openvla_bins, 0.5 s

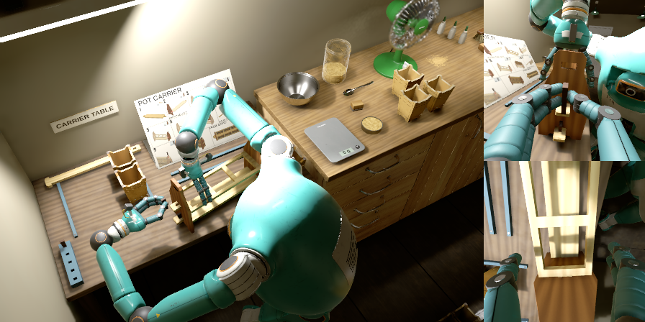R -167 95 1632, 4 66 75, 62 57 -54, 126, tips 0 -76 145, 12 74 147, -12 74 147. L -274 146 1567, 75 -48 45, 66 51 -55, 2, tips 0 10 145, 12 -8 146, -12 -9 146. Base. Camera 1443, -2 -66 -75

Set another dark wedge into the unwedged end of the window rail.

128 128 128 128 128 128 255 128 128 128 128 128 128 128 128 128 134 126 134 123 131 126 0 128 128 128 128 128 128 128 128 128 128 128 128
